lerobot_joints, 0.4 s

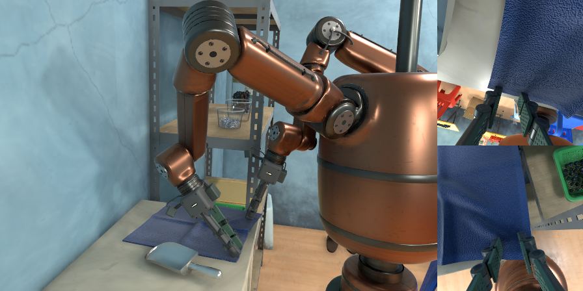R joints 143 -9 -112 114 70 -28 -59, 290 278 827, 22 22 -95, 71 -71 0, 30. L joints 21 119 -62 131 130 -60 44, 146 452 828, -45 -44 -78, 71 -71 0, 30. Torso joints 352. Camera -505 946 1296, 81 -54 -24, -55 -84 4
{"right_j1.pos": 142.8, "right_j2.pos": -9.3, "right_j3.pos": -112.2, "right_j4.pos": 113.6, "right_j5.pos": 69.7, "right_j6.pos": -27.9, "right_j7.pos": -59.4, "right_grip.pos": 22, "left_j1.pos": 21.0, "left_j2.pos": 118.9, "left_j3.pos": -61.8, "left_j4.pos": 131.2, "left_j5.pos": 129.7, "left_j6.pos": -60.1, "left_j7.pos": 44.2, "left_grip.pos": 22, "t1.pos": 352.1}

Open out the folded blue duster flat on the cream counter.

{"right_j1.pos": 142.5, "right_j2.pos": -8.9, "right_j3.pos": -113.0, "right_j4.pos": 113.5, "right_j5.pos": 69.7, "right_j6.pos": -27.4, "right_j7.pos": -60.0, "right_grip.pos": 26, "left_j1.pos": 19.9, "left_j2.pos": 121.0, "left_j3.pos": -63.7, "left_j4.pos": 132.2, "left_j5.pos": 130.2, "left_j6.pos": -58.3, "left_j7.pos": 41.3, "left_grip.pos": 22, "t1.pos": 352.0}
